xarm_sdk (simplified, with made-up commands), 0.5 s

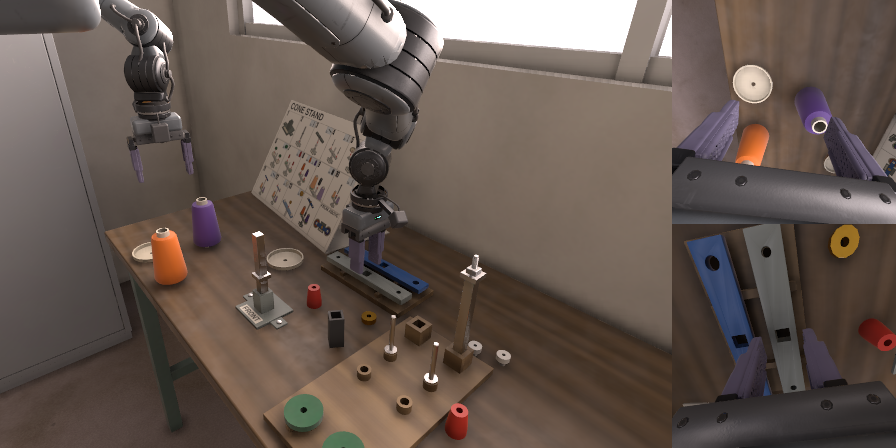R 490 -42 61, 0 0 -100, -100 -9 0, 42. L 244 362 185, 0 0 -100, 99 -13 0, 94. Base. Camera -9 -592 528, 54 70 -46, 80 -61 1
right.set_servo_cartesian([490.3, -41.8, 61.5, 179.9, 0.1, -84.6])
right.set_gripper_position(376)
left.set_servo_cartesian([244.2, 361.7, 185.0, -179.8, 0.0, 82.4])
left.set_gripper_position(849)
base.move(0.0, 0.0, 0.0)

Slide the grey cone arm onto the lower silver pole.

right.set_servo_cartesian([490.3, -43.7, 51.3, 179.9, 0.0, -85.0])
left.set_servo_cartesian([243.6, 360.3, 184.5, -179.8, 0.1, 82.4])
